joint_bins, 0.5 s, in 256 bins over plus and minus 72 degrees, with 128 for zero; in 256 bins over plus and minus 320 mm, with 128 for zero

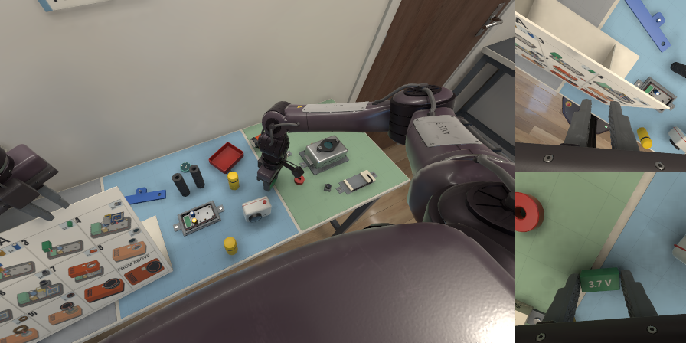R joints 64 46 -93 86 -67 -17 94, 460 -247 22, 0 -1 -100, -54 84 0, 45. L joints 131 49 -126 114 -77 23 0, 440 237 316, -1 0 -100, 50 -87 0, 19. Torso joints 870. Base. Camera 119 -30 716, 49 -23 -84, -43 -90 0

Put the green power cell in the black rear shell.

131 129 130 132 123 128 130 72 128 128 128 128 128 128 128 45 128 128 128 128
